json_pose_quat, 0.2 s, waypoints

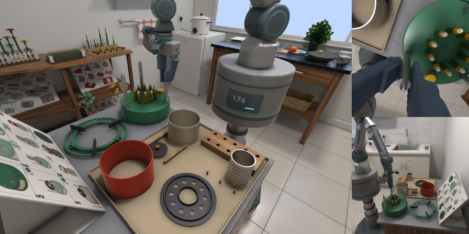R 315 -314 174, 0 0 -100, -20 -98 -1, 15. Base. Camera 917 19 454, -75 -35 -56, -43 90 2
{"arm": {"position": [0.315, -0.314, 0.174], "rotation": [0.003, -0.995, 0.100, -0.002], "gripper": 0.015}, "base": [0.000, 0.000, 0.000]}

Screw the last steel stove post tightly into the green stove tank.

{"arm": {"position": [0.313, -0.313, 0.173], "rotation": [0.001, -0.957, 0.291, 0.002], "gripper": 0.009}}
